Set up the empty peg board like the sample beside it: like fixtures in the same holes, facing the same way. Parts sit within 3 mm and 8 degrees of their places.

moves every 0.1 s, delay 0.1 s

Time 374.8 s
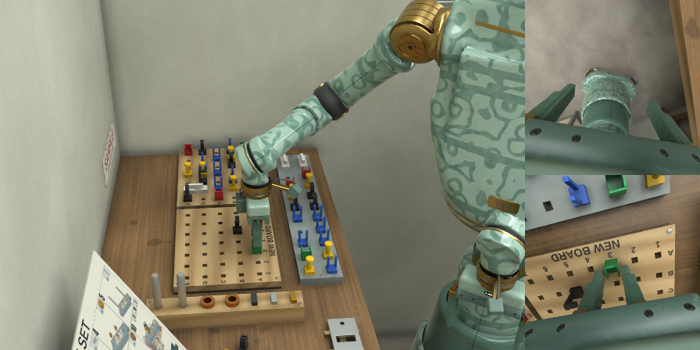C531 R500728558501600499508499400034e543669616 L604723474501600500415501552110e667689500

R516484505
R531493508
R542498511
R547502513e532501522
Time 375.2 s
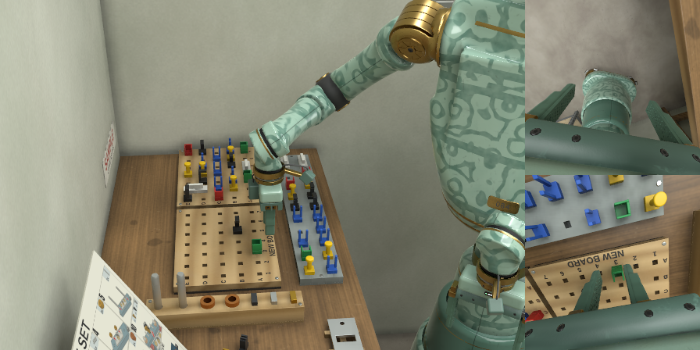C531 R511724561500600499508499400034e548667623 L604723474501600500415501552110e667689500

R546504513e534502519
R535508510
R521512506
R509520502
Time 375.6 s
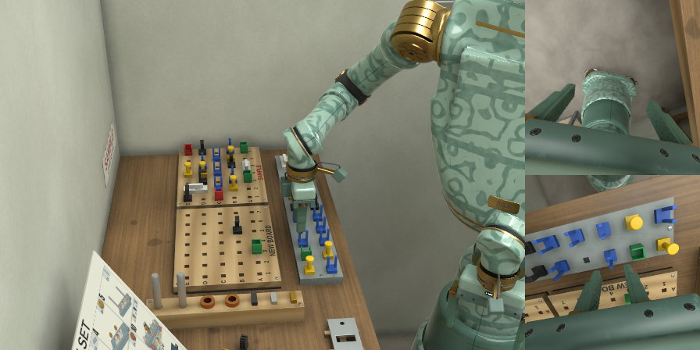C531 R526727565500600500508499400034e560668629 L604723474500600500415501552110e667689500

R503525500
R501524500e511510493
R500520500
R500514500
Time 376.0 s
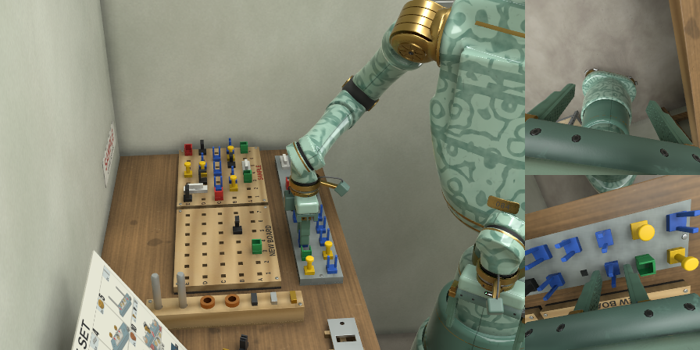C531 R526737565501600500508500400034e564672626 L604723474500600500415501552110e667689500

R500509500
hold
hold
hold
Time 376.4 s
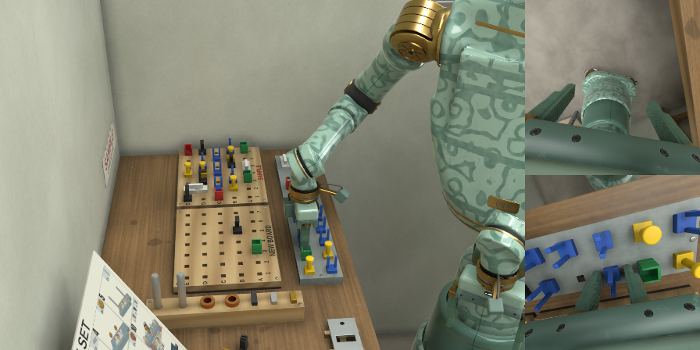C531 R526739565501600500508500400034e564672626 L604723474501600500415501552110e668689500

hold
R500500500500501500466
hold
hold
hold
